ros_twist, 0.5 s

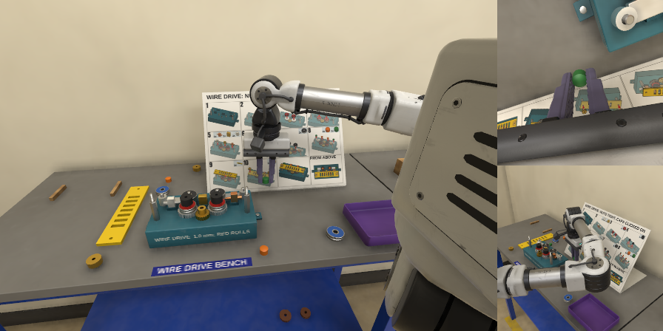R 687 81 78, 1 -1 -100, 17 99 -1, 17. Base. Camera 143 184 412, 88 -9 -47, -11 -99 -1

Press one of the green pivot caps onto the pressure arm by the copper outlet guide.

twist: {linear: {x: -0.074, y: 0.111, z: 0.060}, angular: {x: 0.00, y: 0.00, z: 0.00}}
gripper: {position: 0.000}
cmd_vel: {linear: {x: 0.000, y: 0.000}, angular: {z: 0.000}}
